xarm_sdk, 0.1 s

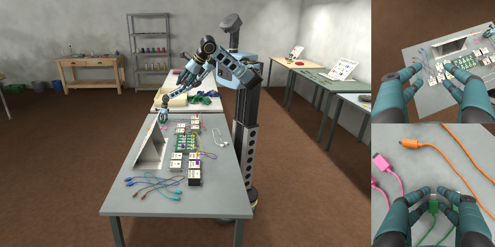R 468 -472 20, 25 6 -97, 22 -98 0, 11, tips 19 -12 131, 19 15 131, -19 18 131, -19 -17 131. L 574 362 594, 39 -40 -83, -71 -70 0, 40, tips 19 28 131, 19 -28 131, -19 -28 131, -19 28 131. Base. Camera 977 1372 888, -34 -84 -43, -92 38 -2
right.set_servo_cartesian([467.8, -472.0, 20.3, 179.9, -14.8, 12.8])
right.set_gripper_position(86)
right.move_thumb(18.6, -12.4, 131.4)
right.move_index(18.6, 15.0, 131.1)
right.move_middle(-18.6, 18.1, 131.1)
right.move_ring(-18.6, -16.9, 131.0)
left.set_servo_cartesian([574.2, 361.9, 594.0, 179.9, -33.9, -45.2])
left.set_gripper_position(306)
left.move_thumb(18.6, 28.3, 131.3)
left.move_index(18.6, -28.1, 131.4)
left.move_middle(-18.6, -27.9, 131.0)
left.move_ring(-18.6, 27.9, 130.8)
base.move(0.0, 0.0, 0.0)

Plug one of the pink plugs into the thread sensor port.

right.set_servo_cartesian([467.5, -471.9, 18.8, 180.1, -14.9, 12.7])
right.set_gripper_position(12)
right.move_thumb(18.6, -6.4, 131.4)
right.move_index(18.6, 10.0, 131.2)
right.move_middle(-18.6, 15.2, 131.1)
right.move_ring(-18.6, -13.9, 131.0)
left.set_servo_cartesian([574.4, 361.6, 594.0, 179.9, -33.8, -45.2])
left.move_middle(-18.6, -27.8, 131.4)
left.move_ring(-18.6, 27.6, 131.0)
base.move(0.0, 0.3, 0.0)
